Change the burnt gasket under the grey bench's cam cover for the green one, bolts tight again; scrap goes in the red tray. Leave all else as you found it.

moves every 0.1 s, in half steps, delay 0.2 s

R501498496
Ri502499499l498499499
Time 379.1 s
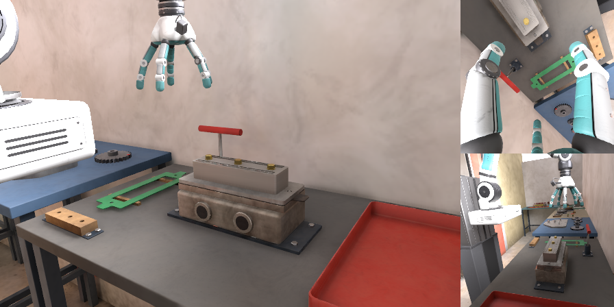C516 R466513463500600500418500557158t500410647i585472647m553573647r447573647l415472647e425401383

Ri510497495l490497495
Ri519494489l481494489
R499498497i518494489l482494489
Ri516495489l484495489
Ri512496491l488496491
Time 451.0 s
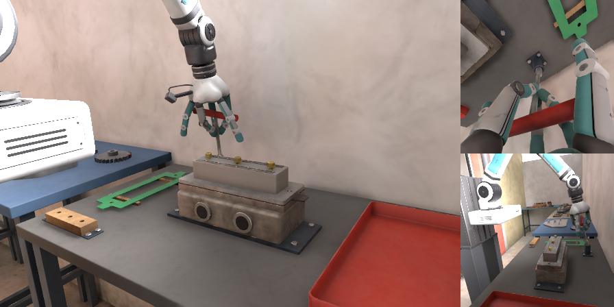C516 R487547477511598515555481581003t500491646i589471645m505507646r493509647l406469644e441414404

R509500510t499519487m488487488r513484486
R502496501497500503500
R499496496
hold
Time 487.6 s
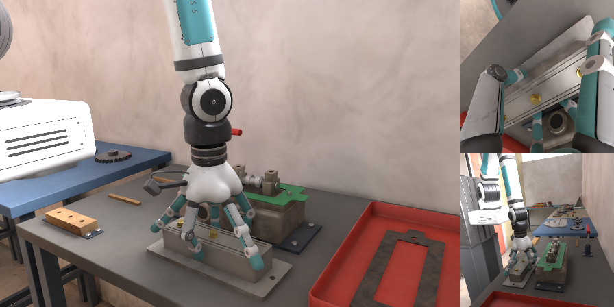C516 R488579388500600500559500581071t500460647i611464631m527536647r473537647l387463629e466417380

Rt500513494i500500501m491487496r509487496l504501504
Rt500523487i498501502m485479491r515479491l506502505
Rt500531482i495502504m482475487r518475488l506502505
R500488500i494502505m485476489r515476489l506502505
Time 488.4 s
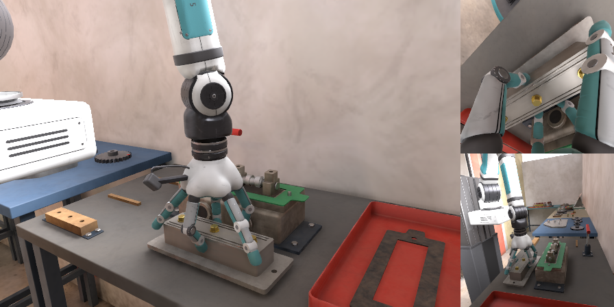C516 R488575388500600500559500581060t500466645i608464633m521534646r479534646l393464634e464415379

R498410499i494503505r511472488l506503505
R499412502m489472488
R504414508
R509424524m490472488r510471488l506504505
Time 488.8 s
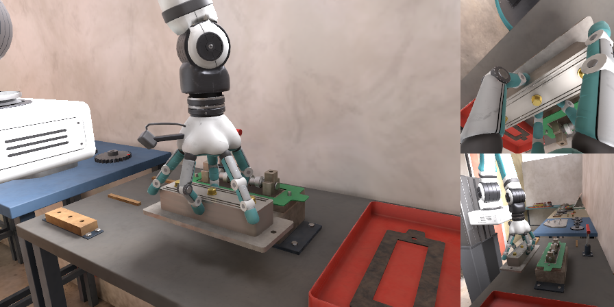C516 R488557388500600500559500581060t500466645i608464633m521534646r479534646l395464635e447404372

R516440546500498500500
R523462563
R528482573t500530484m491471488r509471488
R530494578502498501500
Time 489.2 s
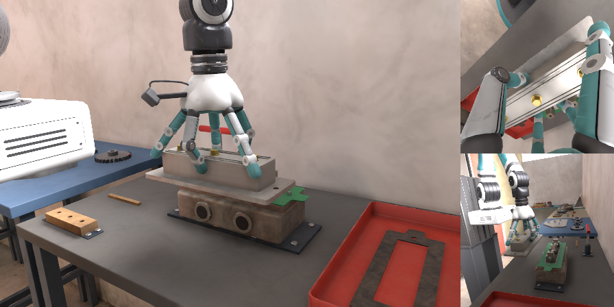C516 R491542395500600500558500581060t500466645i608463634m521534646r479534646l396464637e433400369

R528496577
R526496577502498501500m492471488r508470488l505504504
R525498574
R521510560501498498500
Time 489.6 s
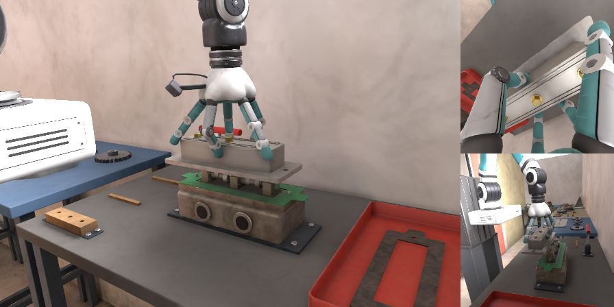C516 R497541412500600500557500582060t500466645i608463633m522533646r479534646l397464637e439402375

R513528536t500531483m492471488r507470488l505505504
R506536515
R501536503
R499526497m494471488r506470488l506505504
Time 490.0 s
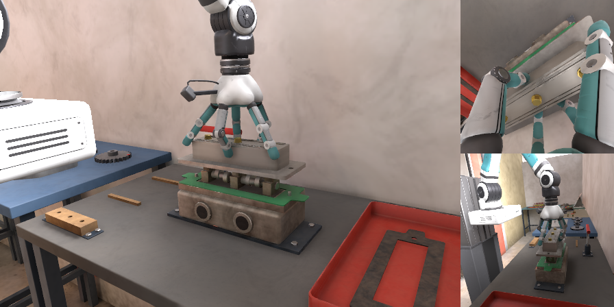C516 R501547424500600500556500583060t500466645i608463633m522533646r478534646l398464637e446407384

R499510496
Rt500532483r505470488
R499494497
Rm495470488r504469488l506505504
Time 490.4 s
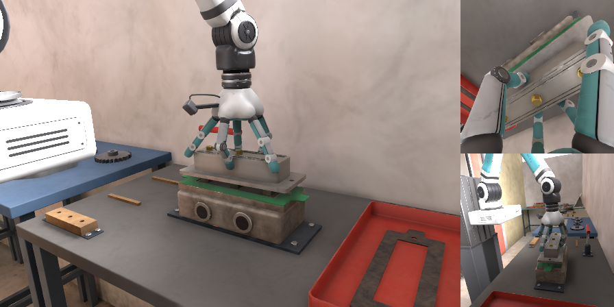C516 R501552424500600500556500583060t500466645i607463633m522533646r478534646l399464638e450409387

R497496497503500499500
R495500496505502498500
R493502495505504498500
R497502497m496470489r503469488l506505504
R499504497
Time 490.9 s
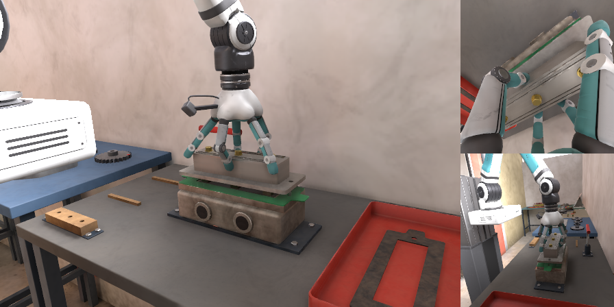C516 R501552424501600502557498582060t500466645i607463633m522533646r478533646l400464638e450409386

R500504500
Rt500531483m497470488r502469488
R499490497
hold
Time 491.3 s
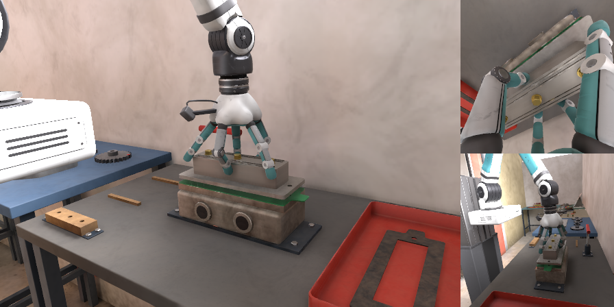C516 R500554424502600503558497582060t500466645i607463633m522533646r478533646l402464639e450410387

Rr501469488
R499500497
R498502499
R498500499m498470488r500468488
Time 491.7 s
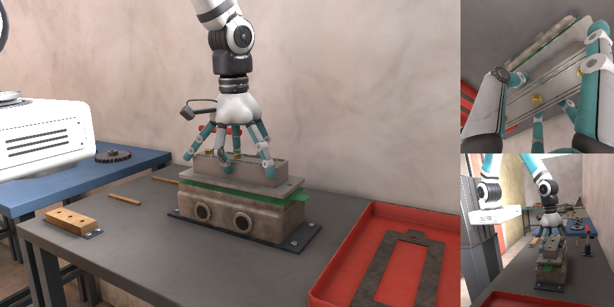C516 R500554424502600503558497582060t500466645i607463633m523533646r478533646l402464639e450409386

hold
hold
R501498498t500531484m499470489r499468488
R501502498
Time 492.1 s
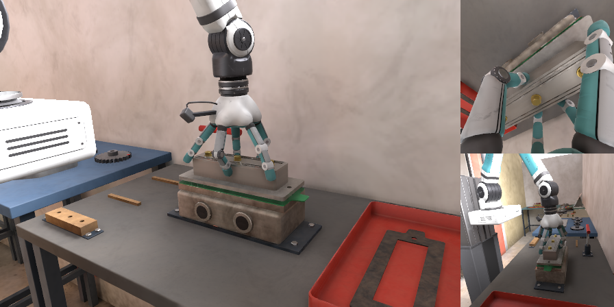C516 R500555424502600503558497582060t500466645i607463633m523533646r478533646l402464639e451410387

R499504497
R500502500
R498500499t500532483m500470489r498468488
R499500497
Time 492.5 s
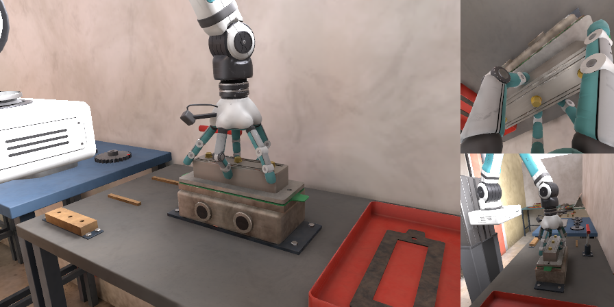C516 R500556424501600503558497582060t500466646i607462633m523533646r478533646l402464639e452410387

Rt500531484m501470489r497468488
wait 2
Rt500516494i497502502m496486496r502484495l502503502
R499492497t500501500i500500501m500499500r501500500l500501500
R501470498t500499500m501500500r499500500l500501500
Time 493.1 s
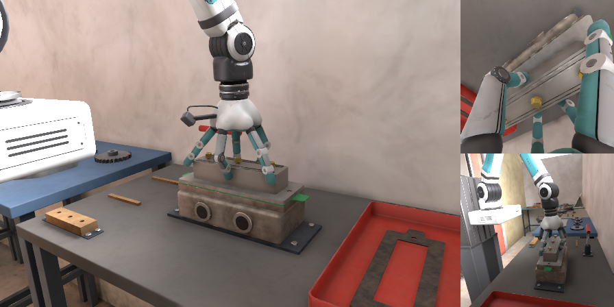C516 R500557424501600503558497582060t500465646i607462633m523533646r477533646l402464639e452411388

R500444500i499501501m501500500r499500500l501500500
R497424501t500500499i501500500
R495418509t500498500m501501500r499501500l498500499
R493430540t500493500i503500498m503503500r497503500l493500497
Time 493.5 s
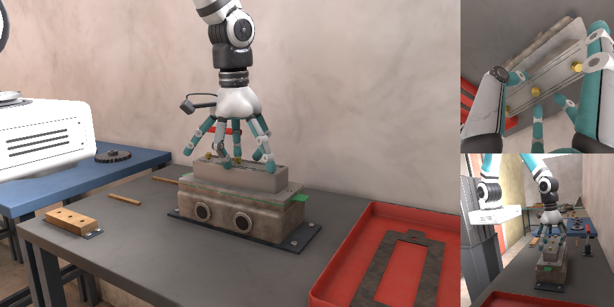C516 R500546424502600503558496582063t500464646i607463634m523534647r477534646l402464639e446406383

R487448574i504501497m502502500r497502500l492501496
R481474597499502502500t500495500r498501500l491500494
R478494611502504501500i502501498l492499494
R479504616i502500498l493499495
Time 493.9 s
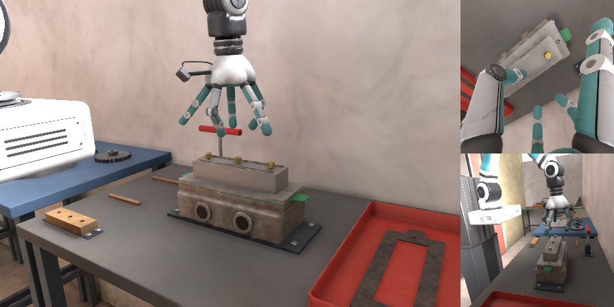C516 R498535436502600503558497581071t500458646i610463631m525536647r474536646l395464636e440404383

R479504616502502501500i503499497
R478504613t500500501l499500499
R478504611502502501500l499500499
R481502599502504501500
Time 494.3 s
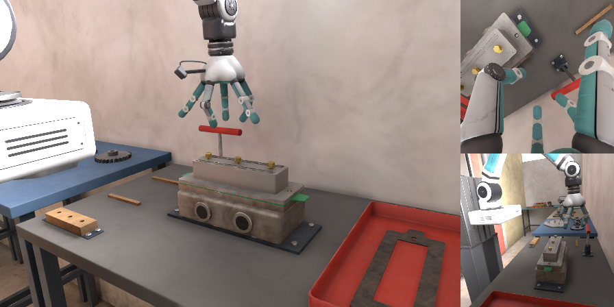C516 R493536462502600503560497580072t500456646i610464632m525536647r474536646l388464630e442409395

R485502580
R491500544l497499497
hold
hold
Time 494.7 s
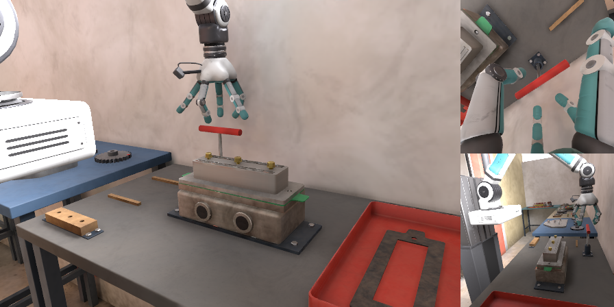C516 R489537482501600503561497579072t500456647i611464631m525536647r474536646l389464631e444417407

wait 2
R501498498
hold
R503498497
hold
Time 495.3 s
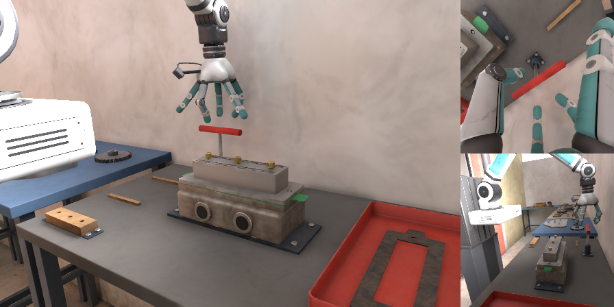C516 R489537483501600503561496579072t500456647i611464631m525536647r474536646l388464630e444417408

R501498496
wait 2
R499520496500496500500t500504500i502500498m498497500r502497500l499500499
R499542496500494500500t500508500m496494500r504494500
R501550498t500510500m494491500r505492500
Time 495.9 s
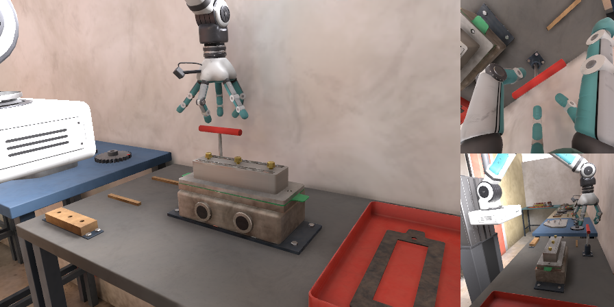C516 R489537483501600503561496579072t500456647i611464631m525536647r474536646l388464630e444417408

R501548498t500511500i502499498m494491500r506491500
R501548496t500511500m493490500r507491500
R499550496t500511500m493490500r507491500
R501548498t500506500m496494500r507491500
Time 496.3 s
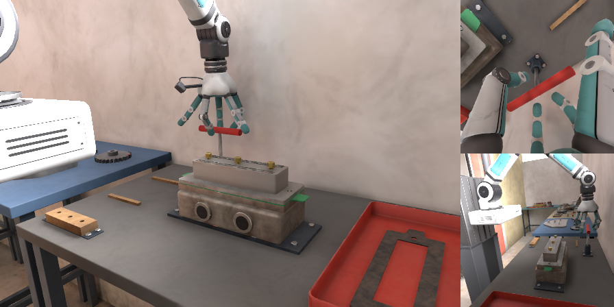C516 R489547483501600503559497581053t500467647i610464632m520528647r479529647l389464631e446422412

R501544498t500505500m497495500r503496500
R501526498t500501500m499499500r501498500
Rt500507497i501500499m496495498r502496498l499500499
Rt500501500m499498500r501498500l498499498
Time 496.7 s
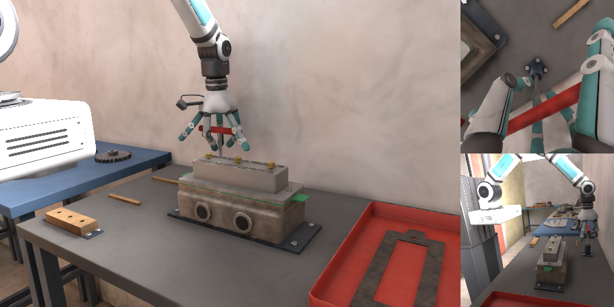C516 R489558482501600503559497581031t500477647i611464631m514519647r486519647l389464631e449427416

Rt500504499m498497499r502497499l498499498
Rt500499501i502499498m500500501r500500501
Rt500503500m498497500r502498500
Rt500504500m497496500r502497500
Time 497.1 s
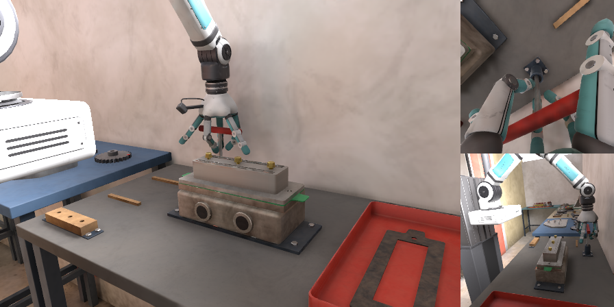C516 R489559482501600503559496581024t500481646i610464632m512516646r488517646l388464630e449427417

Rt500504500r503496500
Rt500504500m497496500r503496500
Rt500504500i501500499m497496500r503496500
Rt500504500m497496500r503496500
